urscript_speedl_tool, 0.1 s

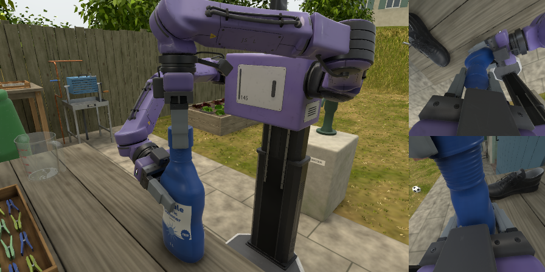R -41 294 445, 67 34 -66, -70 0 -71, 68. L -45 164 450, 1 100 -6, -8 6 99, 49. Camera 437, 0 34 94, 100 -1 0

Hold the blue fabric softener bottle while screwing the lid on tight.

speedl(in_tool([0.000, 0.000, 0.000, 0.00, 0.00, 0.00]), a=5) # right
rq_move(103) # right
speedl(in_tool([-0.001, -0.001, 0.028, -0.12, -0.06, 0.00]), a=5) # left
rq_move(150) # left
